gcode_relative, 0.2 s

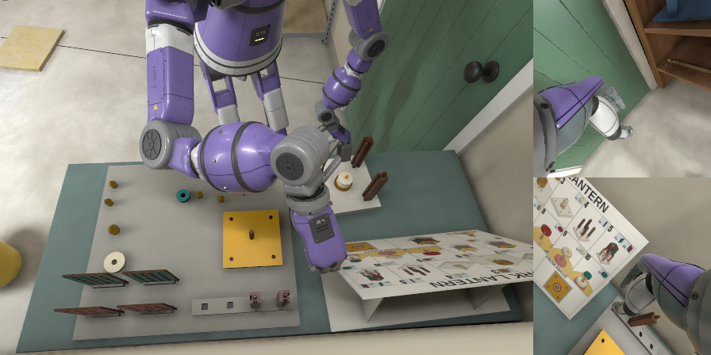R 604 -138 1008, 0 0 -100, 100 -5 0, 18, tips 15 23 124, 15 70 126, 6 44 74, -10 40 66. L 168 302 471, -5 -6 -100, -64 -77 8, 40, tips 15 -19 124, 21 -74 125, 4 -74 125, -12 -75 122. Base. Camera 682 -299 1572, -41 22 -89, 43 90 2

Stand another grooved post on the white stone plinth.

T1 G91 G1 X14.8 Y-30.8 Z0.2 A0.1 B-0.1 C-8.2 S18.4
T2 G91 G1 X0.0 Y0.0 Z0.0 A0.0 B0.0 C0.0 S40.2
